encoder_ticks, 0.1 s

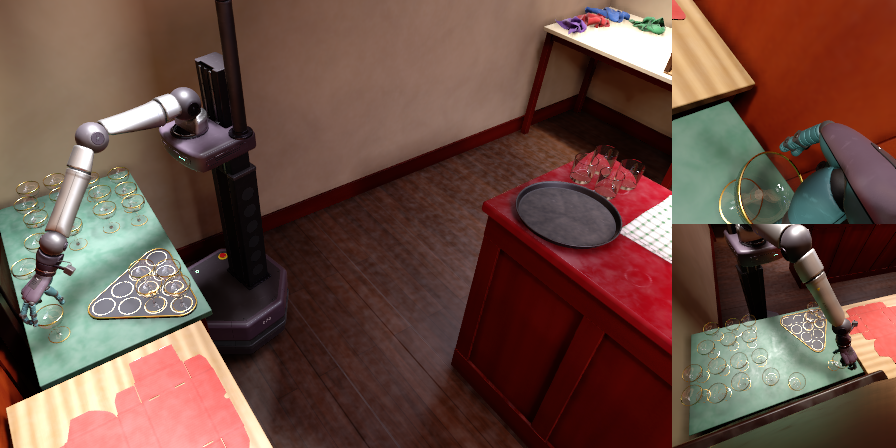R joints -3 87 22 47 -57 16 38, 768 167 124, 0 1 -100, 98 19 0, 90, tips 15 -6 124, 23 96 127, 7 100 125, -10 40 66, -22 39 60. Torso joints 837. Base. Camera 893 1605 1483, -53 -53 -66, -71 70 0
2012,3033,2299,2579,1400,2230,2477,90,15,-6,124,23,96,127,7,100,125,-10,40,66,-22,39,60,837,0,0,2048

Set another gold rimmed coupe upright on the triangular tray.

2007,3071,2298,2544,1402,2223,2467,79,15,0,124,24,92,125,7,95,125,-10,40,66,-21,39,60,837,0,0,2048
